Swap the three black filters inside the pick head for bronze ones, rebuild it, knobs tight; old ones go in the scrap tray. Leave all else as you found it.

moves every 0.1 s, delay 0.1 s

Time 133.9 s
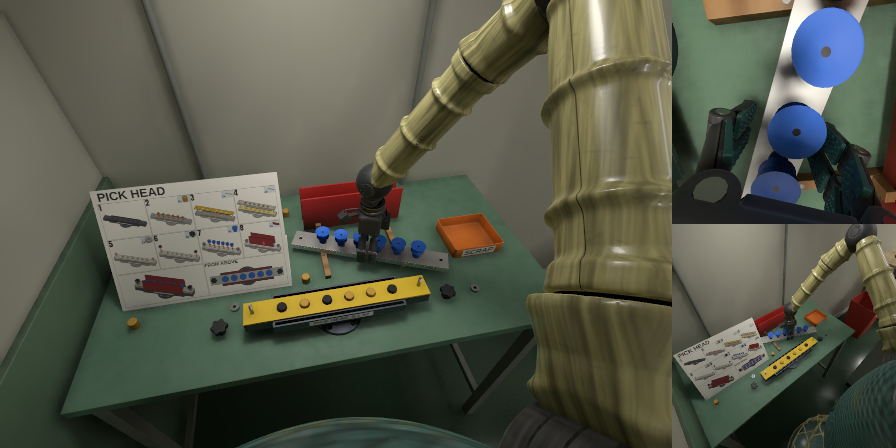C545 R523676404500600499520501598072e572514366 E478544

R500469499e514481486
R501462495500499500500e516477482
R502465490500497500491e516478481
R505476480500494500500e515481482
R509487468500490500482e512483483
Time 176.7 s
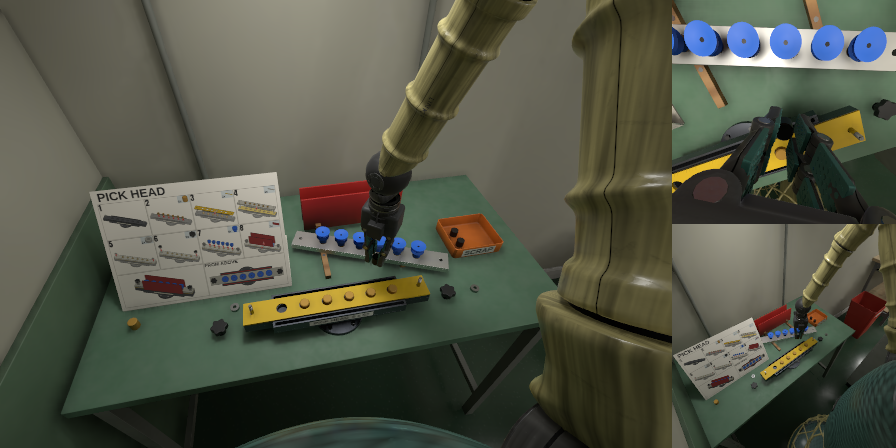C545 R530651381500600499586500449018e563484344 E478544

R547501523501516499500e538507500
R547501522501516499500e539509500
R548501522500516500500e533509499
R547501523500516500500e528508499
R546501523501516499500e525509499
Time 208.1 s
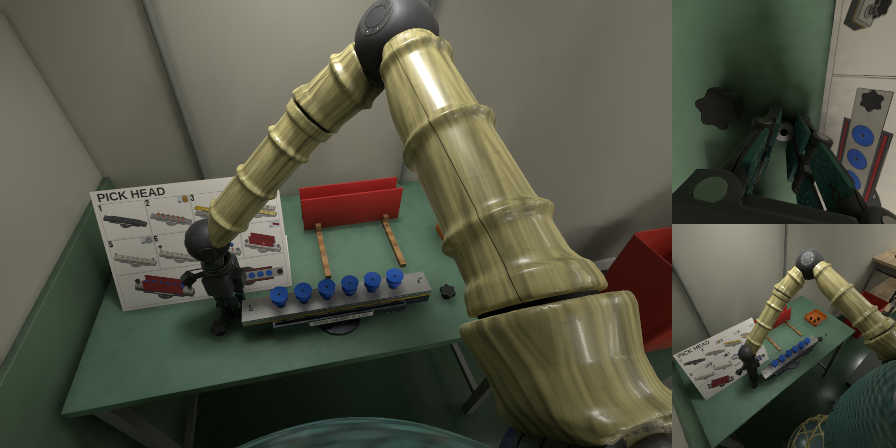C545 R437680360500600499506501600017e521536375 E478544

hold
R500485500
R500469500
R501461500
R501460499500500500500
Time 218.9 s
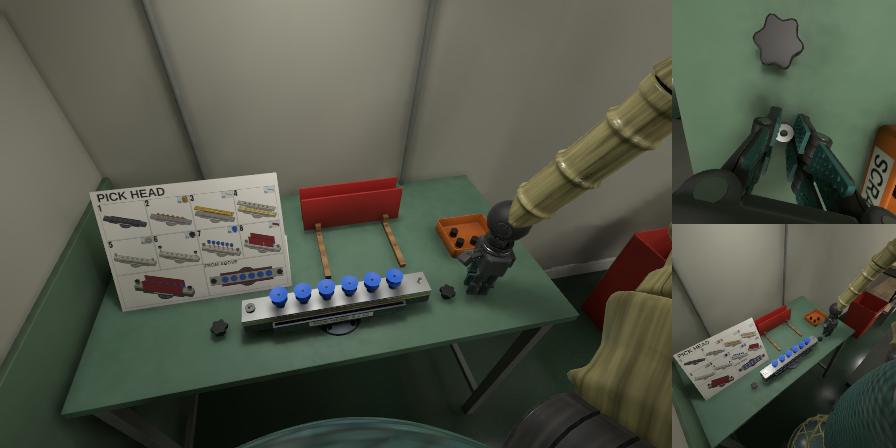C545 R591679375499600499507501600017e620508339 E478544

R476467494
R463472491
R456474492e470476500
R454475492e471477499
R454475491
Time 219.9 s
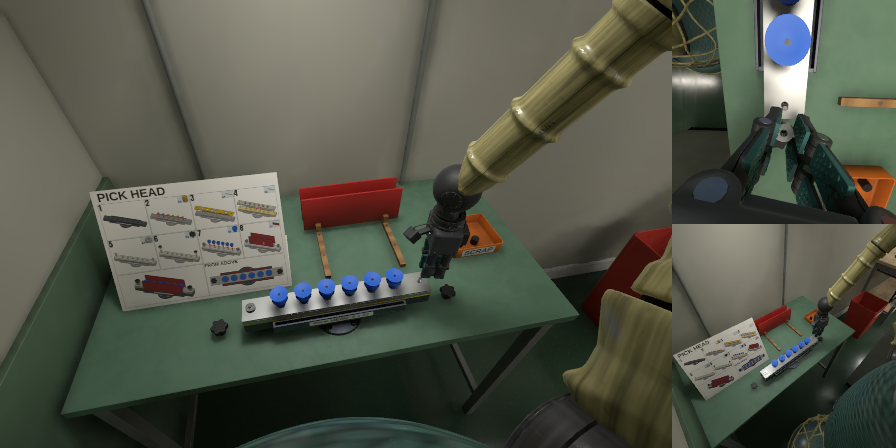C545 R553652368500600499507501600016e594487336 E478544

R494511500e488505511
Re498502503
hold
R500499499
hold
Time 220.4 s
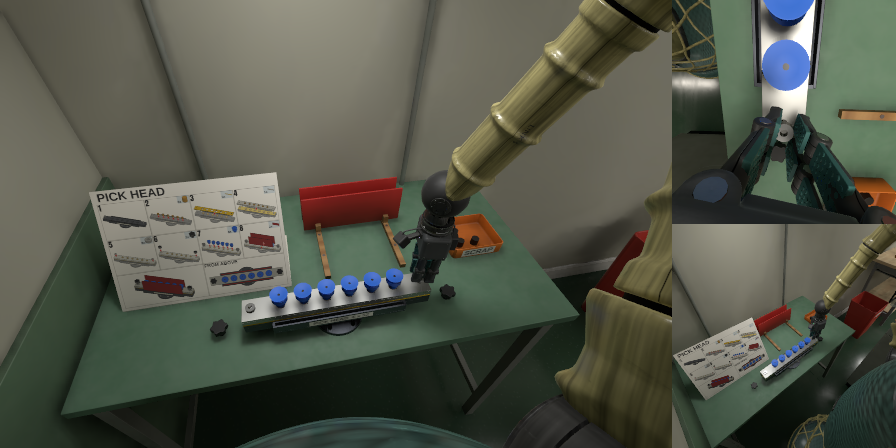C545 R550655367499600499507501600016e591488339 E478544

R499502500
R500503499
R500503499
R499504500
R499504500
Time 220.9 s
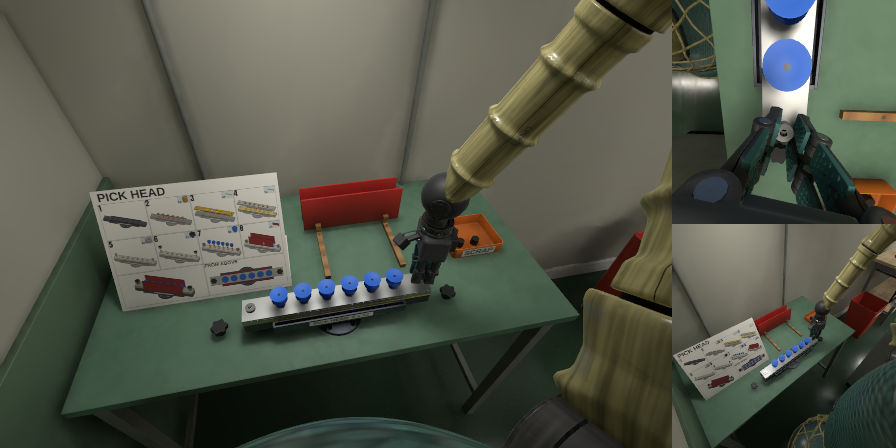C545 R550657367499600499507501600016e590489341 E478544

R500504500
R500504500
R500504499
R499504499
R499505500
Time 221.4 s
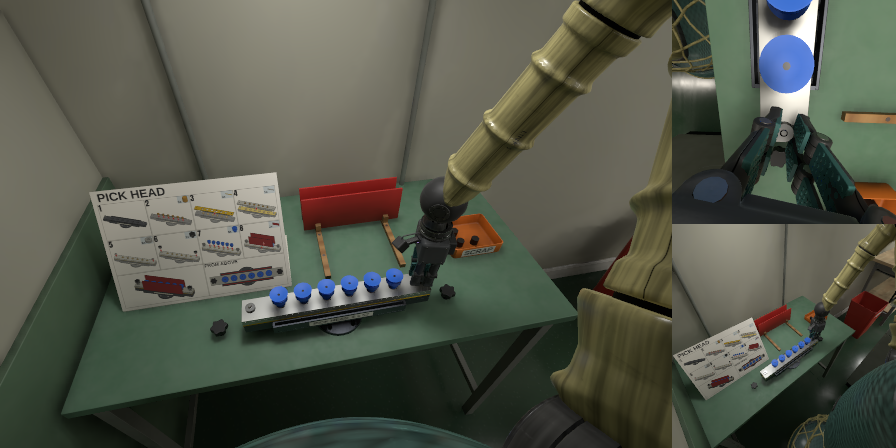C545 R550659367499600499507501600016e587490343 E478544

R500505500
R500500500
hold
hold
hold
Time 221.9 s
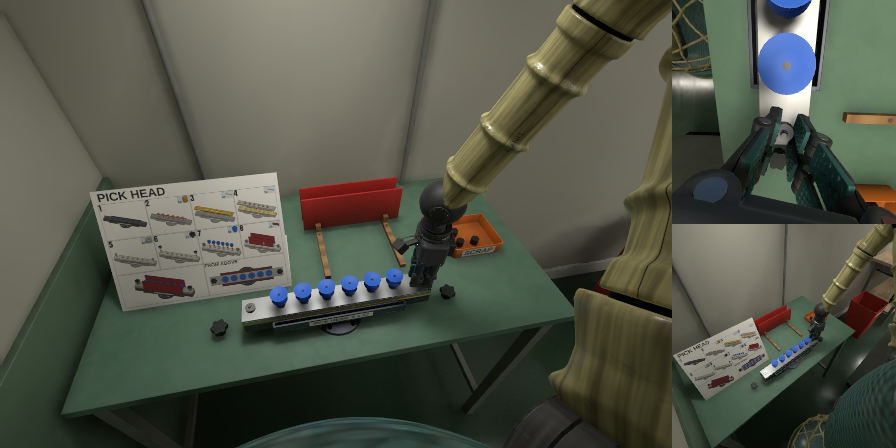C545 R550660367499600499507501600016e587490343 E478544

hold
hold
R500500500500500500519
hold
hold
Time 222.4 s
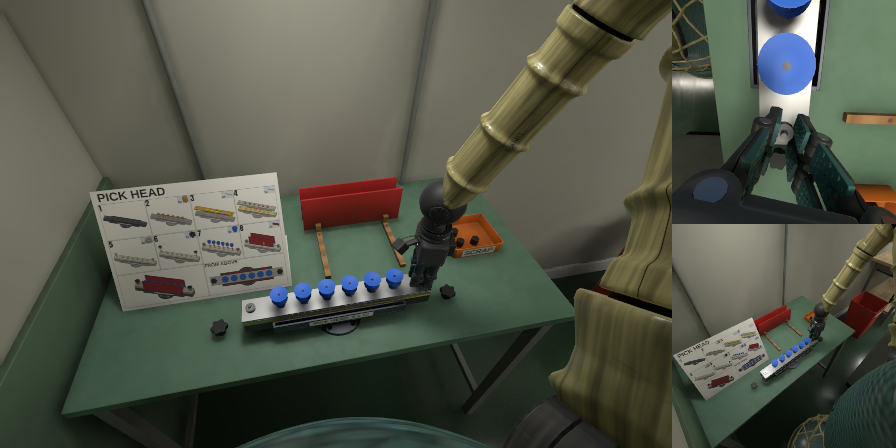C545 R550660367500600499507501600029e587490343 E478544

hold
hold
R502492499501497500500
R507481500501493500508
R518483501500485500500
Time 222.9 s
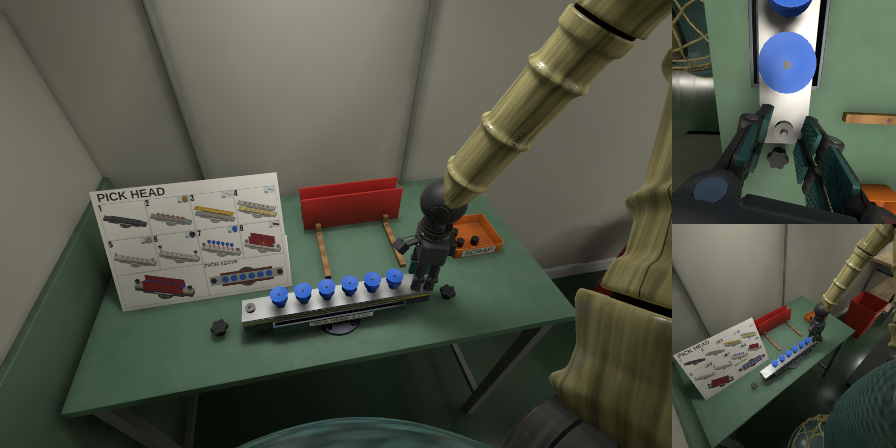C545 R551658367500600500503500600036e593489339 E478544

R531496503500474500513
R538512505500468500500
R539523505499466499500e542527496
R529527503500474499500
R514526501500487499500
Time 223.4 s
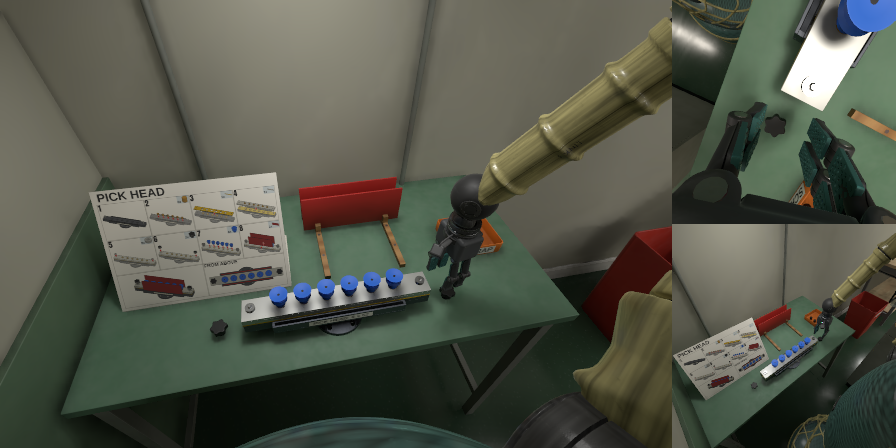C545 R568661369499600499453500588051e617500334 E478544

R504518499500496499500
R500507500
hold
hold
R499501500
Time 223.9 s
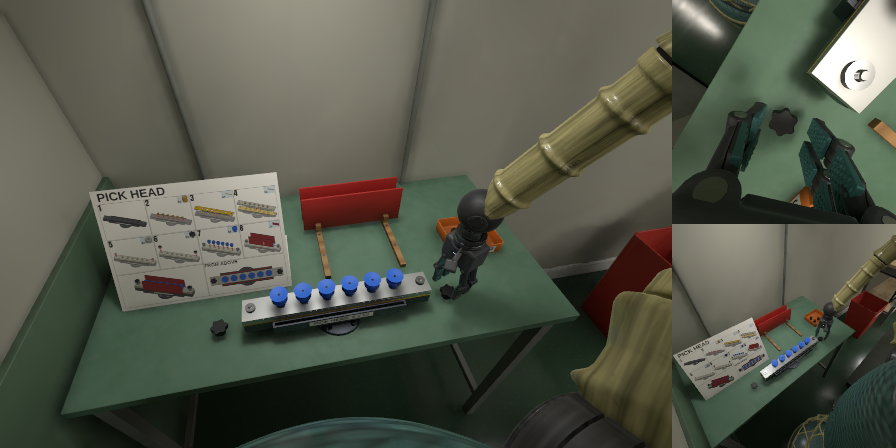C545 R571668369499600499447500585051e617503338 E478544

R500509500
R501516499
R500516499
R499512499
R499506499
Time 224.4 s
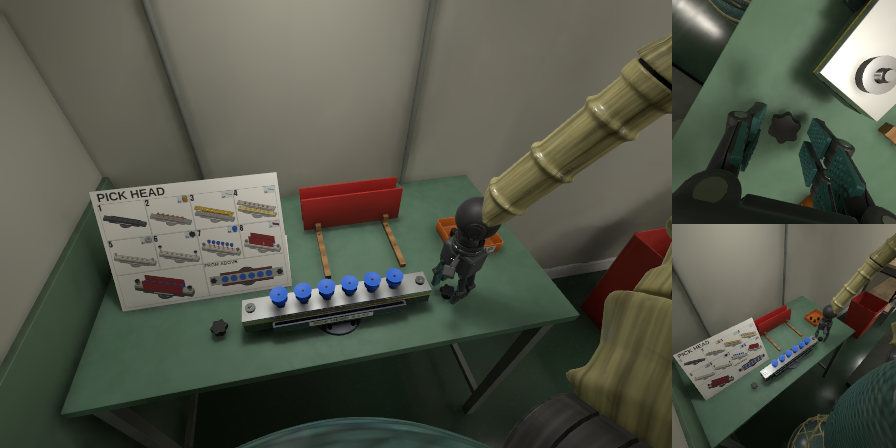C545 R571674369499600499447500585051e615508343 E478544

R500502500
R500501500
hold
hold
R499499500500500500460
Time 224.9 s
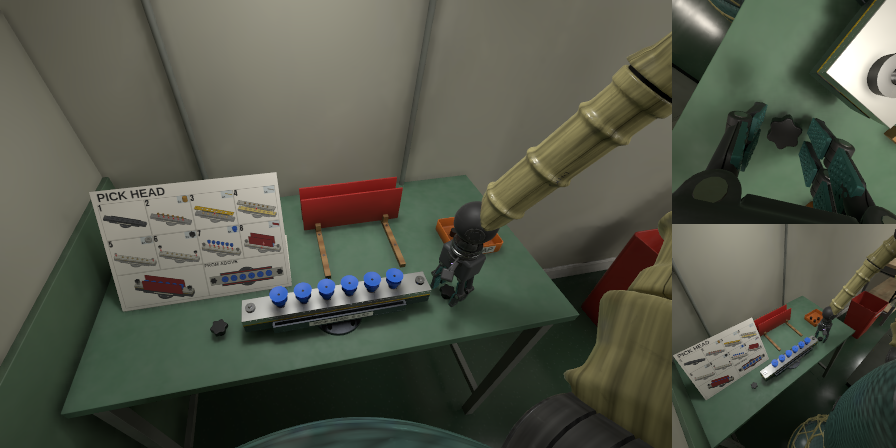C545 R571675369499600499447500585051e615508344 E478544

R499499499500500500460
R500499499500500500460
R500499500500500500465
hold
hold
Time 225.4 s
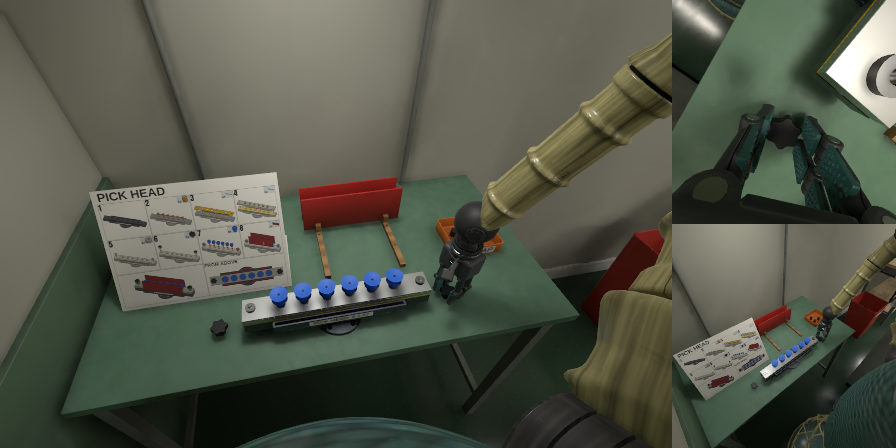C545 R571675369499600499447500585034e615508343 E478544

hold
R499484499500498500500
R497468499500495500500
R492459498500487500500
R487458498500476499500
R481464498500464499500
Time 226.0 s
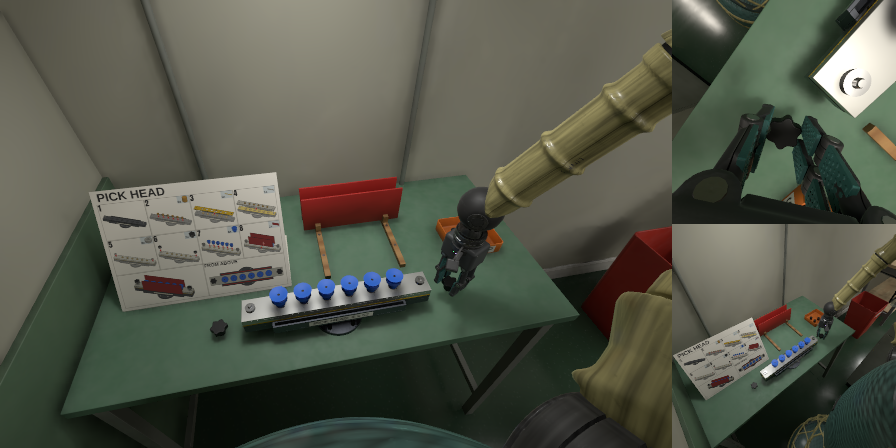C545 R569661369499600500435499576034e620499331 E478544

R476473498499454500500
R474480498499449500500
R474485497500449500500
R475488497500453500500e505508504
R478492498500460500500e502507506
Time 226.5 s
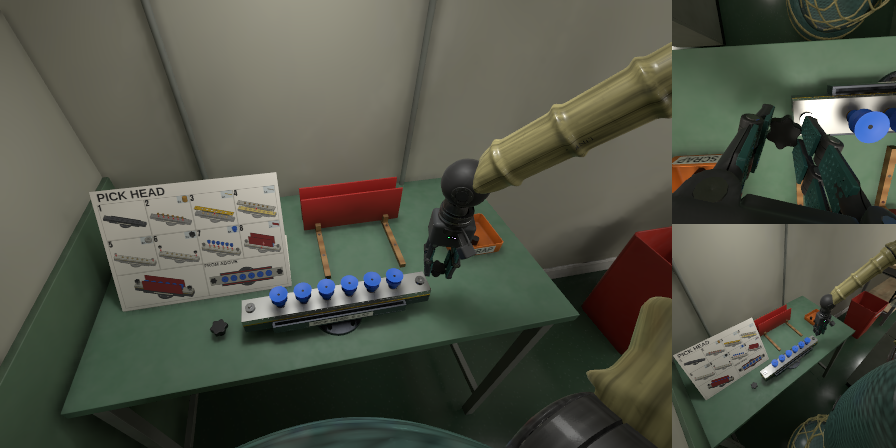C545 R555649368500600499400500497034e626502328 E478544

R485504499500472500500
R492514499500485501500
R497512500500494501500
hold
R499499499
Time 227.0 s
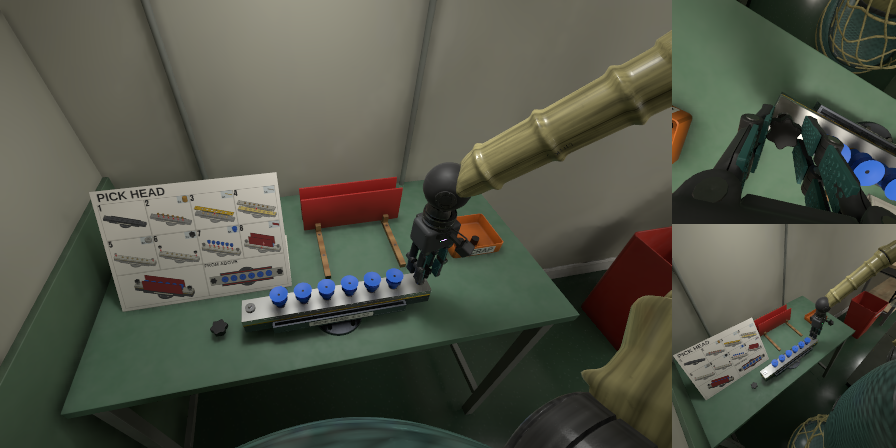C545 R550652367499600499408499461034e625506332 E478544

hold
hold
hold
hold
hold
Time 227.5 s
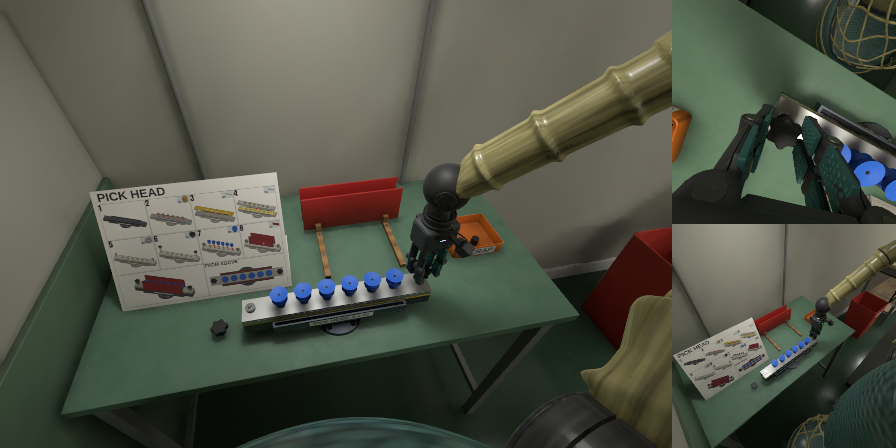C545 R550652367499600499408499461034e625506333 E478544

hold
R500501500
hold
R500502500
R499503500
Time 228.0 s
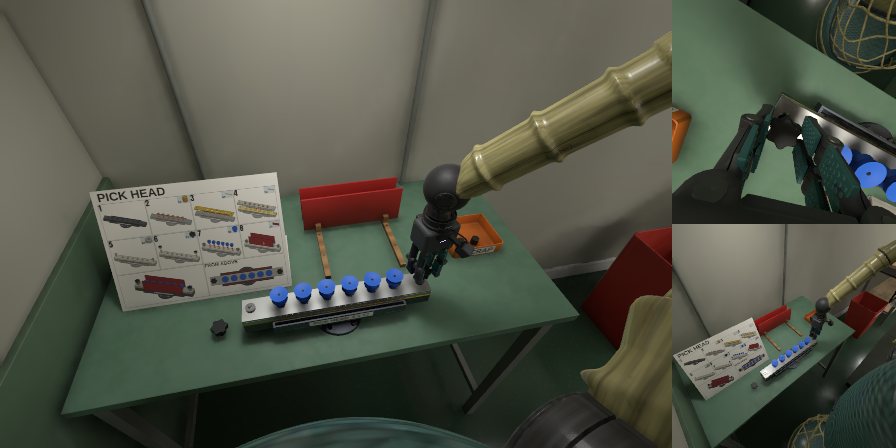C545 R550652367499600499408499461034e625506333 E478544

R499504500
R500504500
R500500500
hold
hold
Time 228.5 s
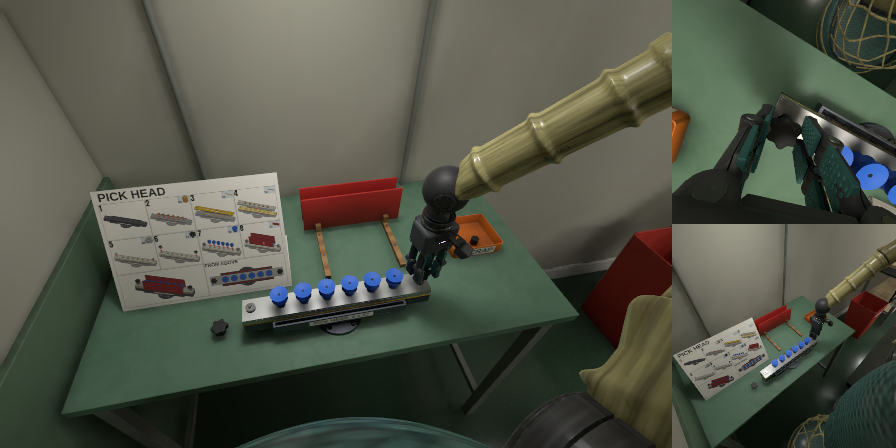C545 R550653367500600499408499461034e625507334 E478544

hold
hold
hold
R500500500500521500500
R500500500500543500500
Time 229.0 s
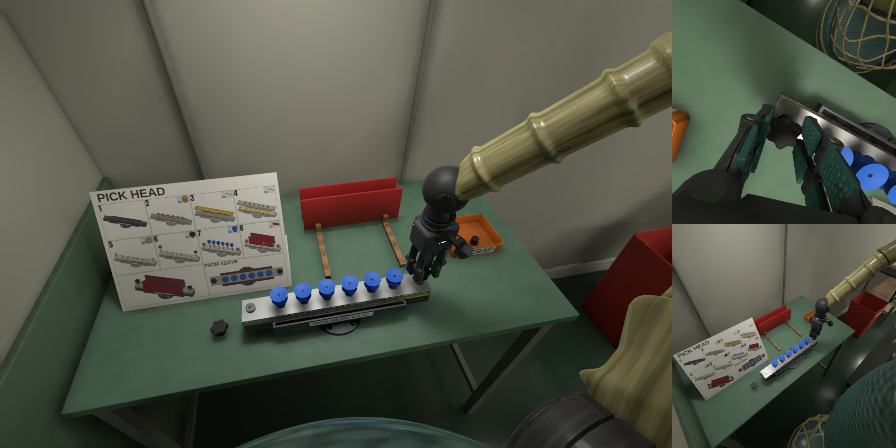C545 R550653367500600499404499473034e624506334 E478544

R500500500500550500500e483486502
R500500500500551500500
R500500500500552500500e478483502
R500500500500552500500
R500500500500553500500e473482502
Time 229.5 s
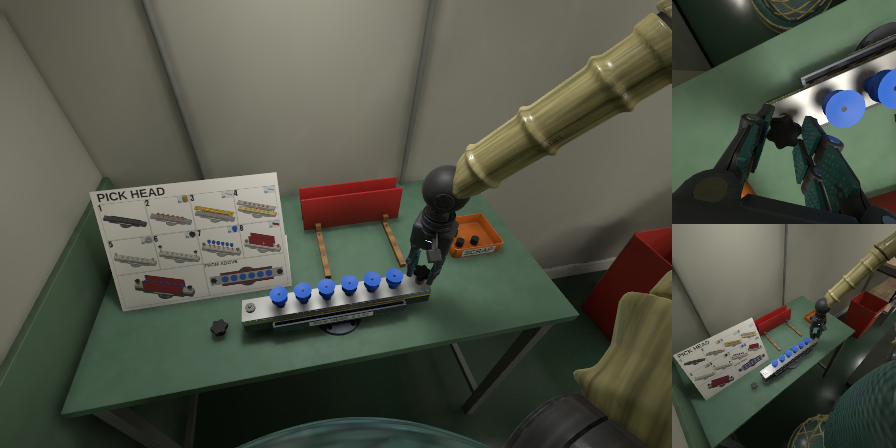C545 R550653367500600499424500566034e613497335 E478544

R500500500500553500500
R500500500500553500500e464479503
R500500500500554500500
R500500500500555499500e454479504
R500500500500556499500
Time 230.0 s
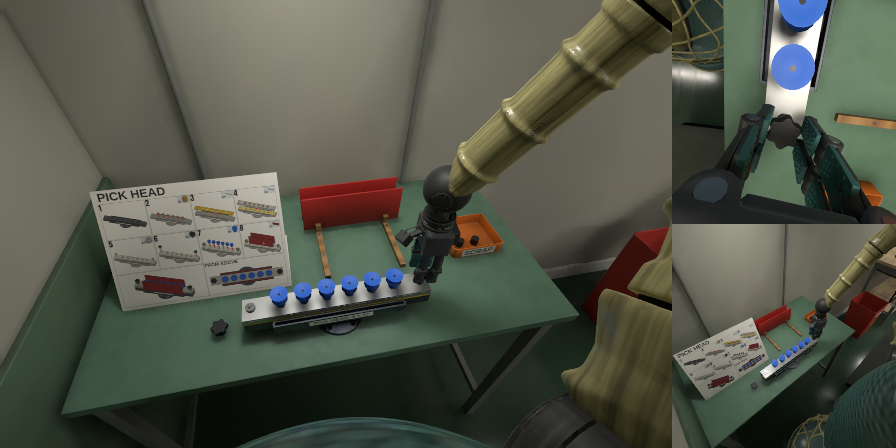C545 R550653367499600499519501598034e593487337 E478544

R500500500500556499500e450483503
R500500500500556499500
R500500500500555499500e456489503
R500500500500555499500e460492503
R500500500500555499500e464494502
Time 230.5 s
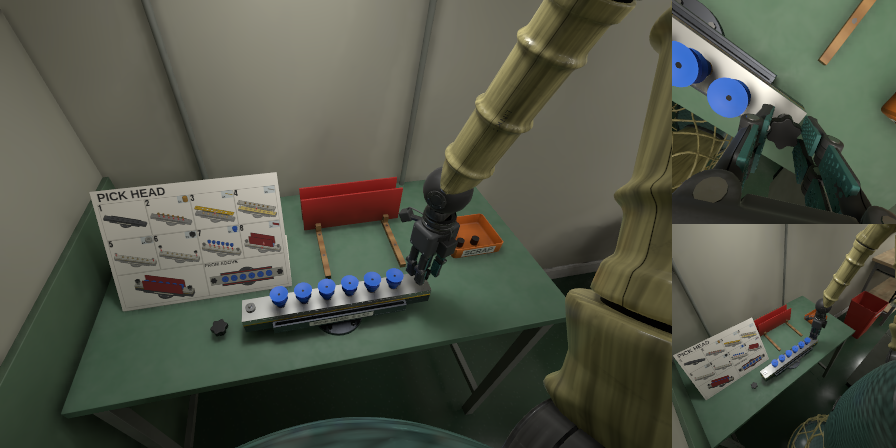C545 R551653368499600500595501530034e570480338 E478544

R500500500500556500500e468496501
R500500500500555500500
R500500500499552500500
R500500500500550500500
R500500500500550500500
